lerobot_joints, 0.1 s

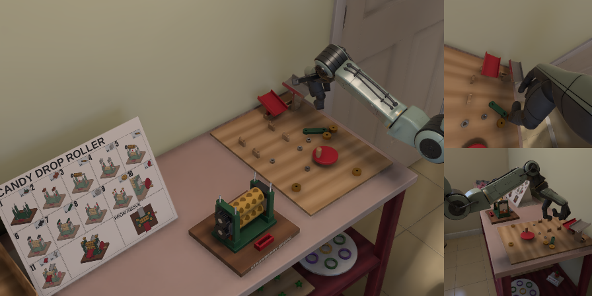R joints -2 21 90 -29 -86 35, 684 -75 130, -7 -11 -99, 76 -65 2, 14, tips 22 33 129, 23 80 130, 8 52 90, -13 49 80. Torso joints 780. Base. Camera -197 1321 1358, 51 -56 -66, -74 -67 0
{"j1.pos": -1.7, "j2.pos": 21.3, "j3.pos": 90.0, "j4.pos": -29.4, "j5.pos": -85.6, "j6.pos": 35.5, "grip.pos": 12, "thumb_x.pos": 22.5, "thumb_y.pos": 33.2, "thumb_z.pos": 128.6, "index_x.pos": 23.4, "index_y.pos": 80.0, "index_z.pos": 130.0, "middle_x.pos": 8.0, "middle_y.pos": 52.2, "middle_z.pos": 89.7, "ring_x.pos": -13.3, "ring_y.pos": 48.6, "ring_z.pos": 79.7, "t1.pos": 779.6, "forward.pos": 0.0, "left.pos": 0.0, "turn_left.pos": 0.0}

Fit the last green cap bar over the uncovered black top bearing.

{"j1.pos": 0.3, "j2.pos": 18.9, "j3.pos": 91.2, "j4.pos": -26.3, "j5.pos": -83.3, "j6.pos": 41.3, "grip.pos": 12, "thumb_x.pos": 22.5, "thumb_y.pos": 32.9, "thumb_z.pos": 128.6, "index_x.pos": 23.4, "index_y.pos": 80.0, "index_z.pos": 130.0, "middle_x.pos": 8.0, "middle_y.pos": 52.3, "middle_z.pos": 89.1, "ring_x.pos": -13.2, "ring_y.pos": 48.6, "ring_z.pos": 79.8, "t1.pos": 779.6, "forward.pos": 0.0, "left.pos": 0.0, "turn_left.pos": 0.0}
